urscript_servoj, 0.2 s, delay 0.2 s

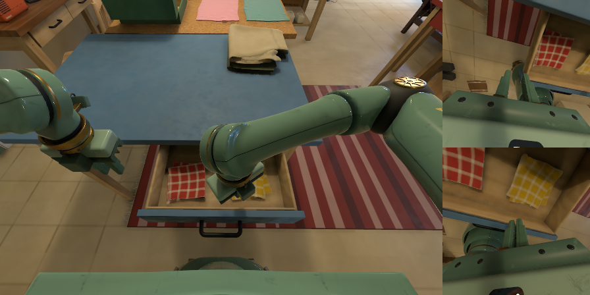R joints 92 15 -96 125 118 -120 119, 337 -45 802, 2 -15 -99, 54 -83 13, 3. L joints 88 68 -77 139 123 -115 108, 372 258 861, 0 0 -100, 0 -100 0, 24. Torso joints 211. Base. Head 0 57. Camera 194 0 1230, 54 0 -84, 0 -100 0
servoj([1.6078, 0.2568, -1.6823, 2.1801, 2.0618, -2.0982, 2.0784]) # right
rq_move(247) # right
servoj([1.5430, 1.1793, -1.3438, 2.4267, 2.1438, -1.9985, 1.8915]) # left
rq_move(199) # left
set_torso([0.211])
set_base([0.000, 0.000, 0.0000])
set_head([-0.0016, 0.9986])

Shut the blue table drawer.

servoj([1.4679, 0.4449, -1.6572, 2.4401, 1.9224, -2.0810, 1.9155]) # right
rq_move(239) # right
servoj([1.5447, 1.1782, -1.3445, 2.4272, 2.1453, -2.0007, 1.8943]) # left
set_base([0.000, 0.000, 0.0001])
